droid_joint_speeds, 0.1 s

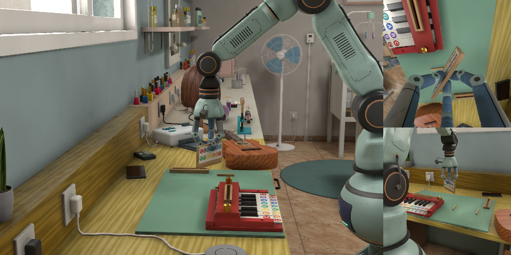R joints 3 14 105 0 50 34, 446 -25 162, 0 -1 -100, 80 -60 1, 11, tips 0 -14 147, 12 6 144, -11 6 147. Torso joints 196. Base. Camera 371 1483 521, 8 -98 -20, -100 -8 -1

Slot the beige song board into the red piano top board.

[-0.60, -0.12, 0.20, -0.15, 0.00, -0.33, 1.00, 0.000, 0.000, 0.000, 0.000, 0.000, 0.000, 0.000, 0.000, 0.000, 0.000, 0.000, 0.000, 0.00]
